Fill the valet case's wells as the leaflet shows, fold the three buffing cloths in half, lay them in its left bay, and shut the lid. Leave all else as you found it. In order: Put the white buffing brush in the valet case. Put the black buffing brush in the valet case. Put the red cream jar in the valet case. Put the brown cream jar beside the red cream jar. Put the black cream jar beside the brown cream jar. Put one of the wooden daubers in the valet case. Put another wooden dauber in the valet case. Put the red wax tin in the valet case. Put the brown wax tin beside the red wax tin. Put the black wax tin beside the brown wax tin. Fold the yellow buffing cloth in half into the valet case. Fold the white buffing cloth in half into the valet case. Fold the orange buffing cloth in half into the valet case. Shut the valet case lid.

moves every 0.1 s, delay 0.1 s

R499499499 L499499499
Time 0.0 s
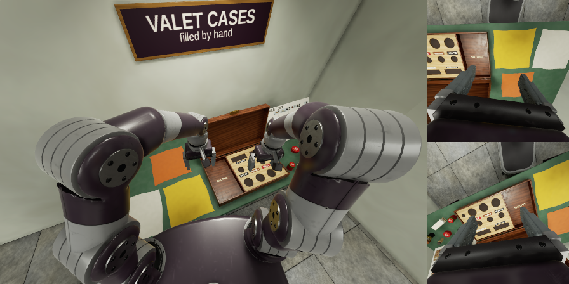C549 R552635334500600499402500482094e543533281 L487630333500600499402500482094e461537280 E490549

B500498500
B500492502
B500484504
B500476506
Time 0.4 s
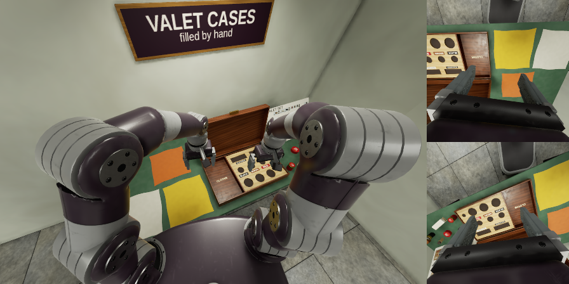C549 R553634334500600499402500482094e543533282 L487630333500600499402500482094e461537280 E490549

B500468507
B500461509
B500454510
B500448512
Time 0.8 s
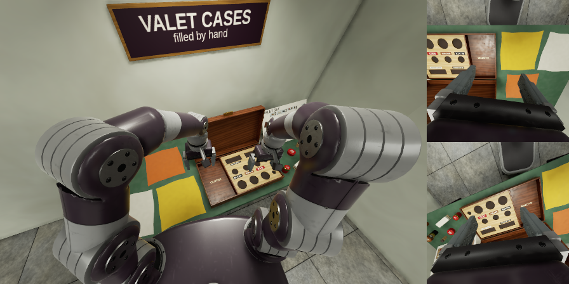C549 R552635334500600499402500482094e541533281 L487630333500600499402500482094e459537280 E490549

B500443513
B500438514
B500434515
B500431516
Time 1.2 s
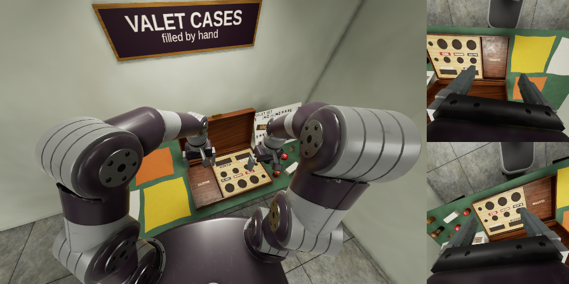C549 R552635334500600499402500482094e543533282 L487630333500600499402500482094e461537280 E490549

B500430516
B501429516
B501429517
B500430517
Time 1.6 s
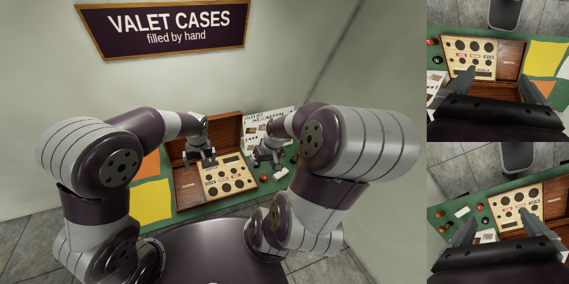C549 R552635334500600499402500482094e539533281 L487630333500600499402500482094e457537280 E490549

B500431516
B500434515
B500438514
B500443513
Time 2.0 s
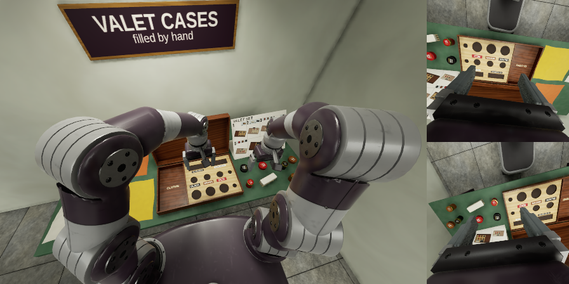C549 R552635334500600499402500482094e539533281 L487630333500600499402499482094e457537280 E490549

B501448512
B500454511
B500460509
B500467507
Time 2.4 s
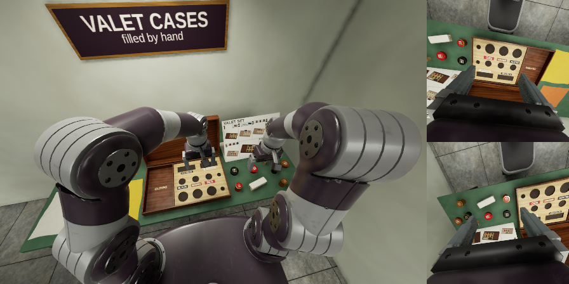C549 R552635334500600499402500482094e540533281 L486630333500600499402499482094e458537279 E490549

B500475505
B500483504
B500492502
hold
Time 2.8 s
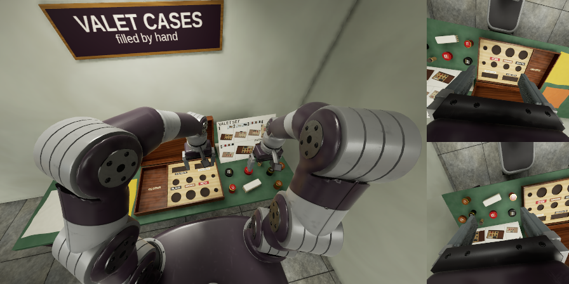C549 R551635334500600499402499482094e541533281 L486630333499600499402499482094e459537280 E490549

hold
hold
hold
hold
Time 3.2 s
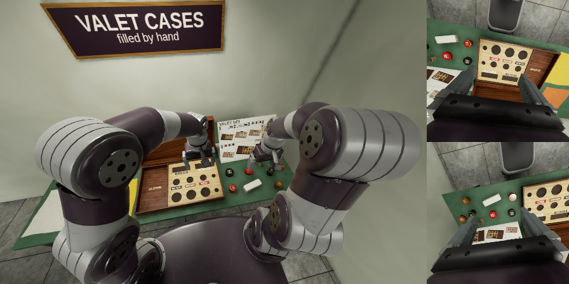C549 R552635334500600499402500482094e543533282 L487630333500600499402500482094e461537280 E490549

hold
hold
hold
E502499
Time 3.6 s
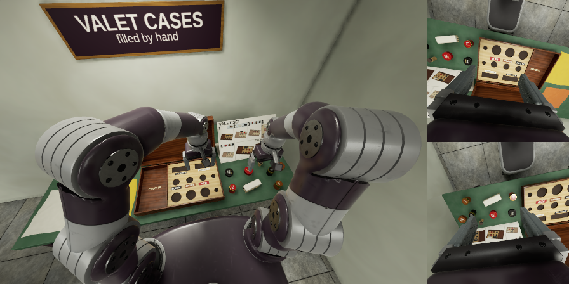C549 R552635334500600499402500482094e543533281 L487630333500600499402499482094e461537280 E490549

E515496
E540491
E571484
E602477
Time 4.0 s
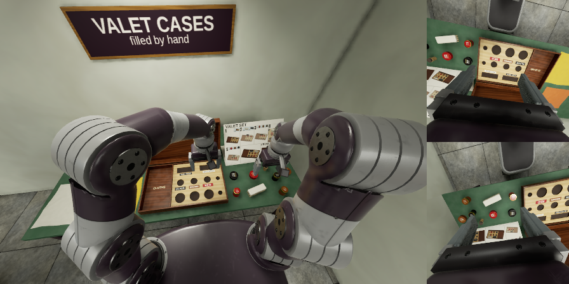C547 R561635329500600499400500491094e547533277 L496631333500600499400500491094e465537283 E495548

E629471
E649466
E662463
E665462
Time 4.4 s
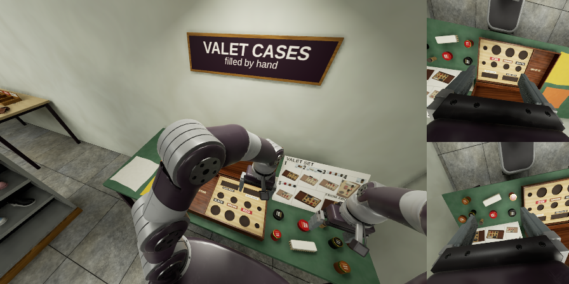C541 R597637291499600499406500535094e562535251 L540632323499600499407500536094e491539292 E521542

E660463
E646466
E625471
E596478
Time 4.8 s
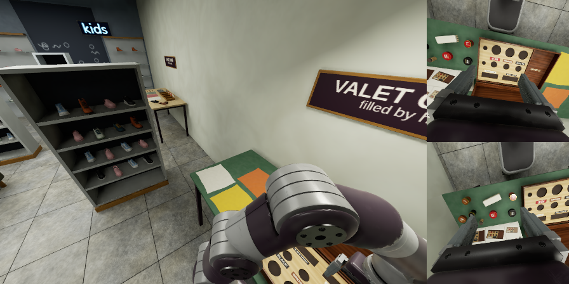C531 R612641206499600500456500590094e559539201 L593636269499600500456500590094e535543279 E564532

E563486
hold
hold
hold
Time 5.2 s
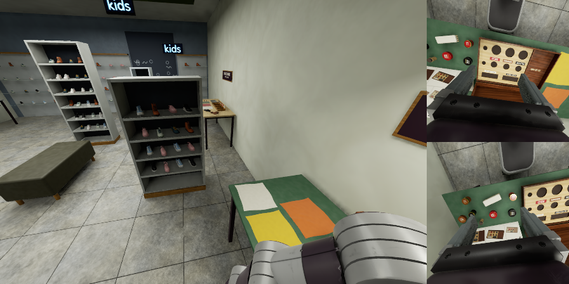C528 R602642177499600500481500598094e549540186 L600637242499600500482500598094e547544268 E579528

hold
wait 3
E492502
E473508
E444517
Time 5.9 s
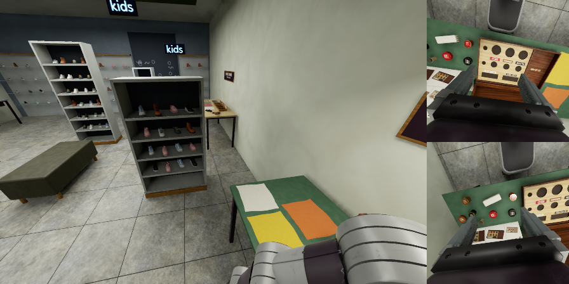C528 R602642177499600500481500598094e549540186 L600637242499600500482500598094e547544268 E579528

E412527
E382536
E359543
E343548
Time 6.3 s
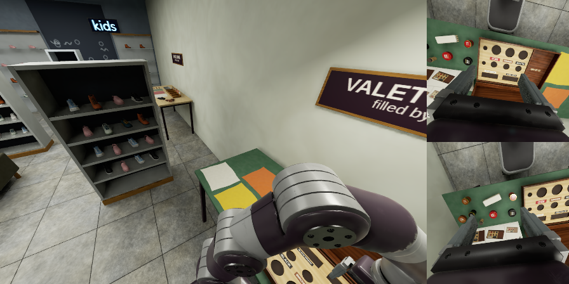C535 R613639218499600500447500585094e561537208 L588635279499600500447500585094e530542283 E558535

E336550
E338550
E350546
E370540
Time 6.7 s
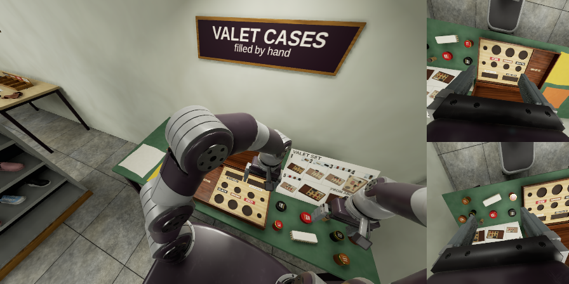C547 R595635295499600499405500532094e561533254 L537631326499600499405500532094e489538292 E519547

E397532
E429522
hold
hold
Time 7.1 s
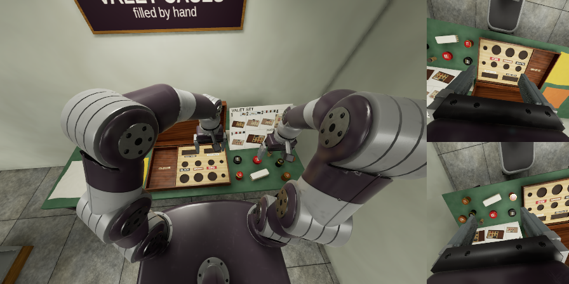C554 R560633331500600499401500490094e546531280 L495628335500600499400500490094e464535284 E494554

hold
hold
hold
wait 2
R500499505501500500500
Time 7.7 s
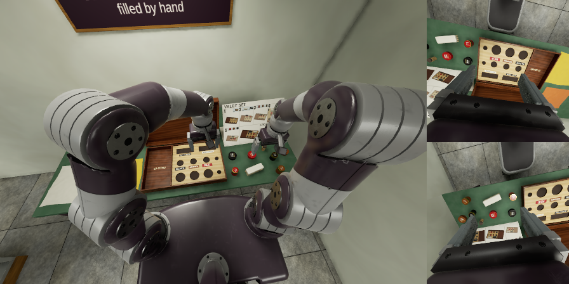C555 R556633333500600499401500486094e545531281 L491628335500600499401500486094e463535283 E492555

R500500512502500500500
R501500520503500500500
R502500527504500501500
R502500535506500501500
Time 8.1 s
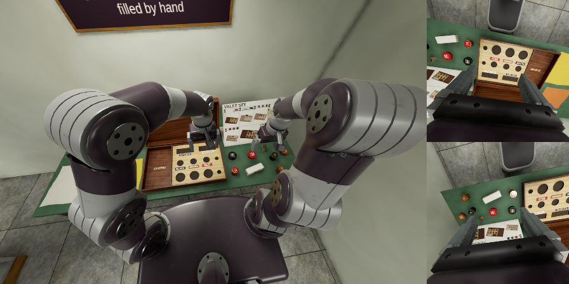C555 R557633338500600501401500486094e545531285 L491628335500600499401500486094e463535283 E492555

R503500540507500501500
R503500543507500501500
R503499543508500500500
R503499543508500500500
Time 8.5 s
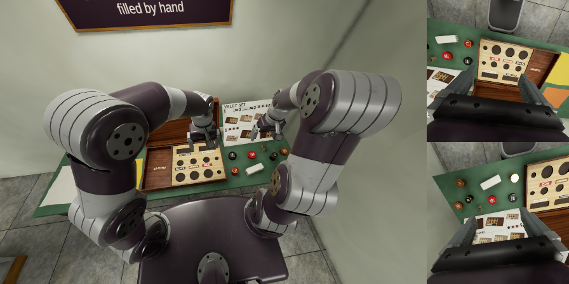C555 R558634355498600509401499486094e548534295 L491628335500600499401500486094e463535283 E492555

R503499543508500501500
R503500544508500501500
R503500544508500501500
R503499543508500501500
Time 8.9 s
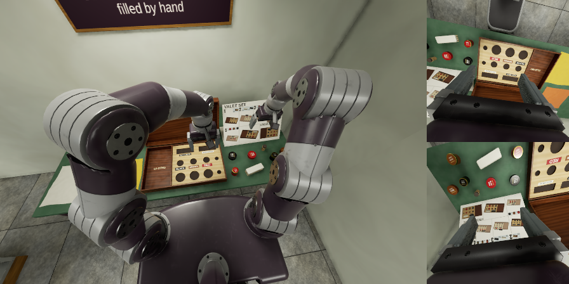C555 R559634371497598518401500486094e550539305 L491628335500600499401500486094e463535283 E492555

R503499543508500501500
R503499543508500500500
R503499543508500500500
R503498543508500501500
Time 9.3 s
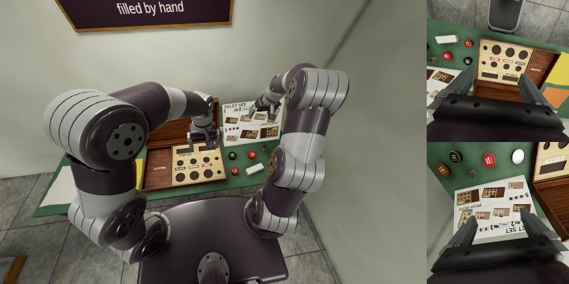C555 R561635392496596529401500486094e551545315 L491628335500600499401500486094e463535283 E492555

R503498543508500501500
R502498538507500501500
R502499531506500500500
R501499522505500500500
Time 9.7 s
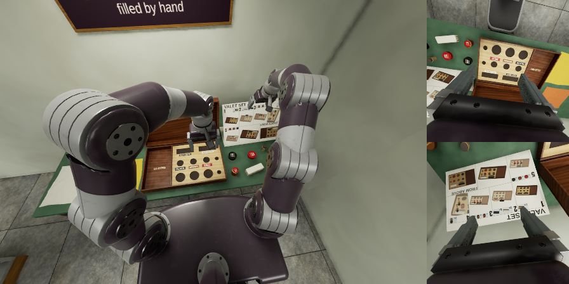C555 R562635409494593537401500486094e553553325 L491628335500600499401500486094e463535283 E492555

R501498515
R500497507502500500500
hold
R499498499
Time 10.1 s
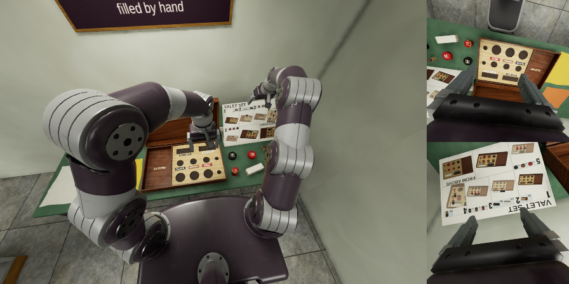C555 R563635417494591541401500486094e554557329 L491628335500600499401500486094e463535282 E492555

R499499499
hold
R498498500500502501500
R497497501500505503500
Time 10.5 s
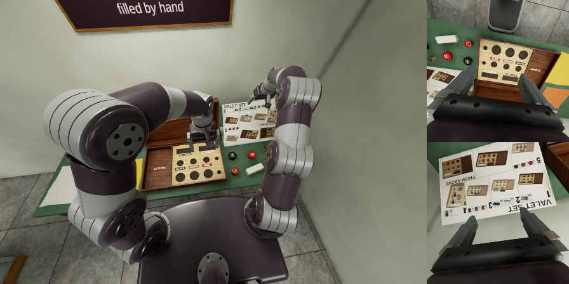C555 R563635417494591542401500486094e554557329 L491628335500600499401500486094e463535283 E492555

R496496501500508504500
R496496502500510505500
R495494503500513507500
R493494504500516509500
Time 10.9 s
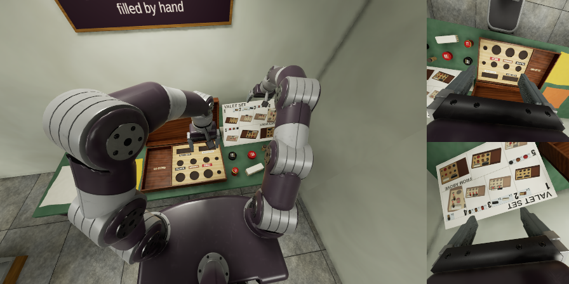C555 R562634418494591542400493499094e554557329 L491628335500600499401500486094e463535283 E492555

R493494505500517509500
R493494505500516509500
R493494504500516509500
R493494504500516509500
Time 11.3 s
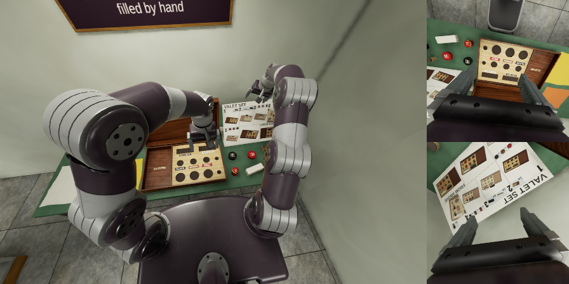C555 R559631421492590543405480523094e553558330 L491628335500600499401500486094e463535283 E492555

R494493505500517508500
R494493505500517508500
R493494504500516509500
R493494504500516509500
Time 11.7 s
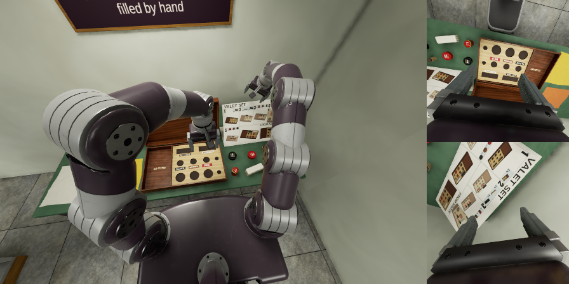C555 R557629423492589545416470546094e552558331 L491628335500600499401500486094e463535283 E492555

R493493505500516509500
R493493505500516509500
R493494504500517509500
R494494504500517509500
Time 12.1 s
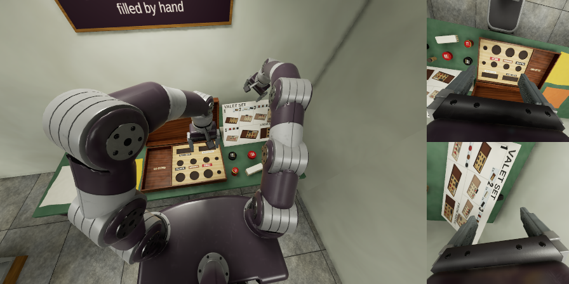C555 R554627426491588547435460564094e551559332 L491628335500600499401500486094e463535283 E492555

R494494505500516509500
R494494505500516509500
R493494504500516508500
R493493504500516508500
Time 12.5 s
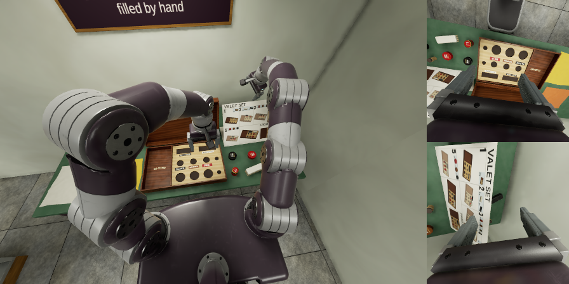C555 R552625428492587548458453578094e550560332 L491628335500600499401500486094e463535283 E492555

R493493504500517509500
R494494505500517509500
R494495505500516509500
R493496505500515510500
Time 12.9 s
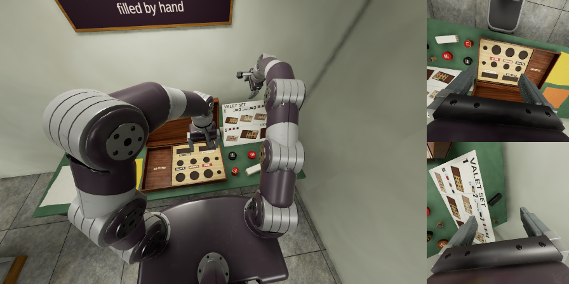C555 R550623431493587550484450585094e548561333 L491628335500600499401500486094e463535283 E492555

R493495505500516510500
R493495504499516510500
R493496504500515510500
R493496504500515511500
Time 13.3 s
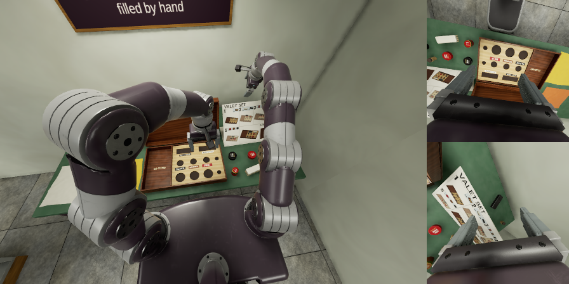C555 R547622433492586550512451586094e547563335 L491628335500600499401500486094e463535282 E492555

R494496504500516511500
R494496505500516510500
R493496505499515510500
R493495505499515510500
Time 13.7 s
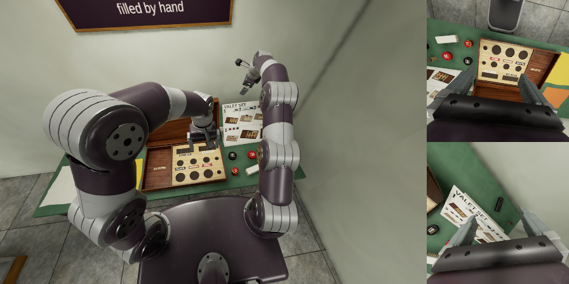C555 R545621436491585552539455580094e546564336 L491628335500600499401500486094e463535282 E492555

R493496504500516510500
R493496504500516510500
R494495504500515510500
R494496504500515510500
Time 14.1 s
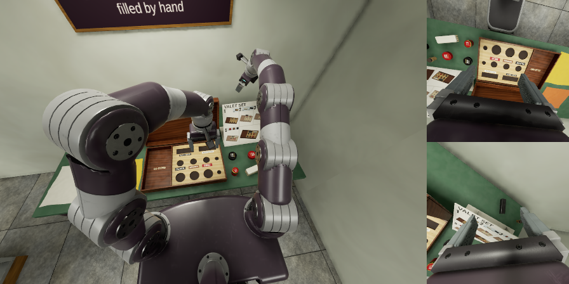C555 R542619438491584553563463569094e545567338 L491628335500600499401500486094e463535282 E492555

R494496505500516510500
R493495505500516510500
R493496504500515510500
R493496504500515510500
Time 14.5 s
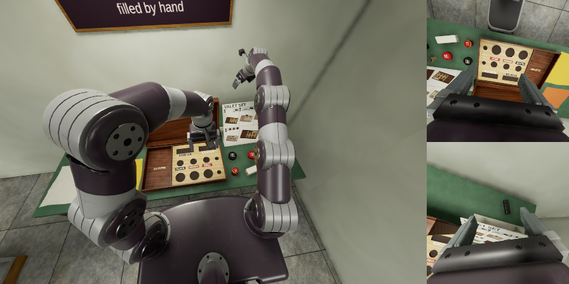C555 R540618441491583555582474552094e544569339 L491628335500600499401500486094e463535282 E492555

R494496504499516510500
R494496504499516510500
R495496504500513509500
R495497503500511507500
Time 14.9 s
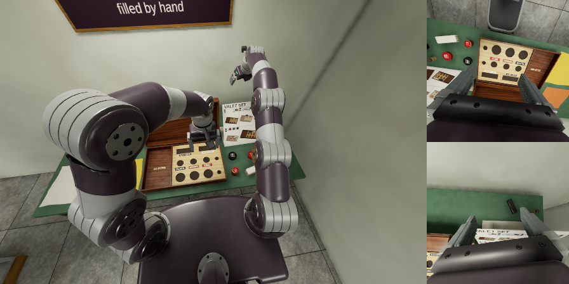C555 R538617443492582556594488532094e543573341 L491628335500600499401500486094e463535282 E492555

R496498502500508506500
R497497501500506504500
hold
hold
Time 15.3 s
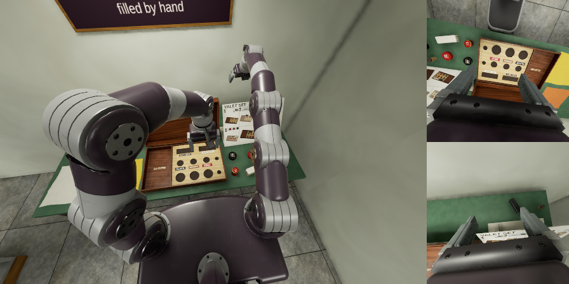C555 R537616445492582557598495521094e542576343 L491628335500600499401500486094e463535282 E492555

R499499498501500500500
hold
hold
R501502493499499499500
